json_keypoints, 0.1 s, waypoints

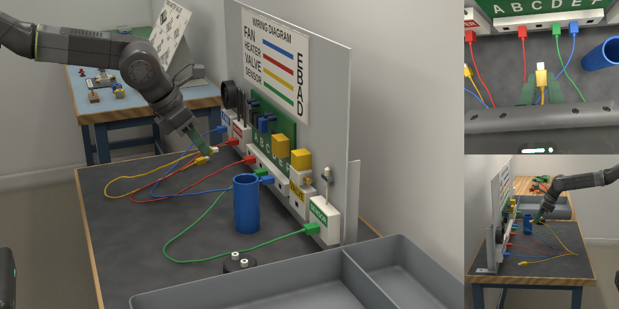R 614 -125 997, 51 1 -86, 1 -100 0, 17. Base. Camera 335 -1255 1470, 27 88 -39, 95 -31 -5
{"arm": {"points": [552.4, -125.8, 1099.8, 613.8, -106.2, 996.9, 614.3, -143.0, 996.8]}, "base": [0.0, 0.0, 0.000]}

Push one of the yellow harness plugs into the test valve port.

{"arm": {"points": [554.7, -199.9, 1106.7, 615.7, -187.4, 1003.6, 616.6, -207.4, 1003.7]}, "base": [0.0, -0.4, 0.000]}
